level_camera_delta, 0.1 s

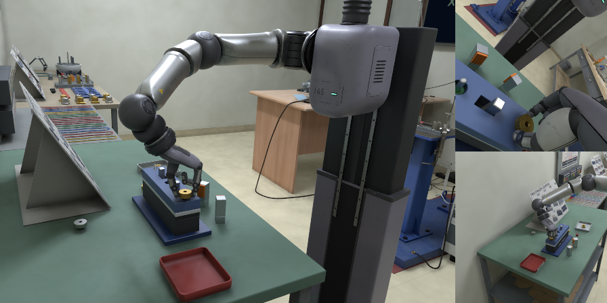R -74 330 720, -1 100 -1, 97 1 26, 10, tips 13 23 104, 12 56 106, 6 36 56, -8 34 51. Base. Camera 436, 2 31 95, 100 -5 0

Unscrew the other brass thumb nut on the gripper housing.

R500500500501427499490t501515495i503480493m500500497r500500498 B500500500
